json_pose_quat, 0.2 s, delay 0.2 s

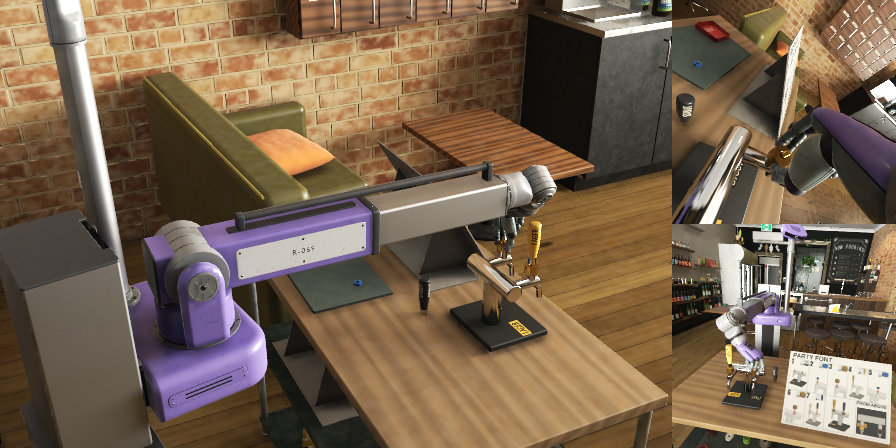R 829 4 966, 0 0 -100, 34 94 0, 22, tips 14 29 121, 24 66 123, 6 66 122, -8 29 64, -17 31 56. Base. Camera -367 -1189 1886, 47 76 -46, 84 -54 -4
{"arm": {"position": [0.829, 0.004, 0.966], "rotation": [0.002, 0.174, 0.985, 0.001], "gripper": 0.022, "thumb": [0.014, 0.029, 0.121], "index": [0.024, 0.066, 0.123], "middle": [0.006, 0.066, 0.122], "ring": [-0.008, 0.029, 0.064], "little": [-0.017, 0.031, 0.056]}, "base": [0.000, 0.000, 0.000]}

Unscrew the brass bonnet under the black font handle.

{"arm": {"position": [0.829, 0.003, 0.966], "rotation": [0.000, 0.187, 0.982, 0.001], "gripper": 0.008, "thumb": [0.015, 0.029, 0.121], "index": [0.024, 0.065, 0.123], "middle": [0.006, 0.065, 0.122], "ring": [-0.008, 0.029, 0.065], "little": [-0.016, 0.031, 0.057]}}
